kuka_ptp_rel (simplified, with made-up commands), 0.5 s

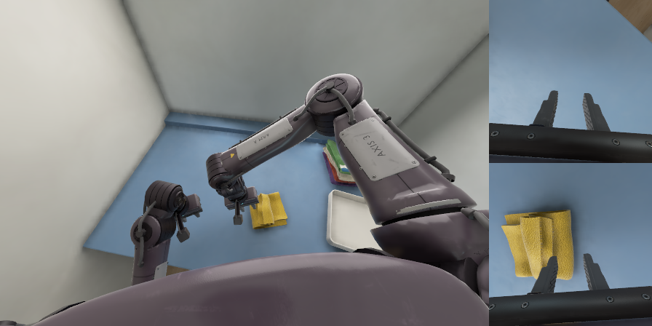R joints 94 4 -123 101 -72 0 7, 363 -64 69, 0 -27 -96, 2 96 -27, 37. L joints -19 -2 -11 133 -14 -109 34, 342 144 122, 10 -3 -99, -20 98 -5, 36. Torso joints 787. Base. Camera 127 -11 690, 59 -9 -80, -16 -99 0

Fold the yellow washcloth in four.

R: PTP_REL {A1 -2.34, A2 -0.03, A3 -2.03, A4 -1.91, A5 1.83, A6 -1.98, A7 -1.27}
